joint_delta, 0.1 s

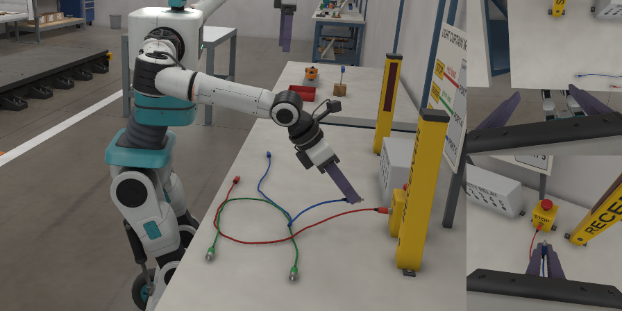R joints 87 89 -96 79 -73 45 -24, 527 -607 101, 64 7 -77, 11 -99 0, 13. L joints 132 28 -103 90 -53 98 -120, 423 122 327, 0 0 -100, 0 -100 0, 128. Torso joints 360. Base. Camera 239 -1685 573, 1 94 -34, 100 0 5

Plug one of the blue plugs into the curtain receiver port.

R479467496402499473532487 L498501499503499497501500 T502 B500500500
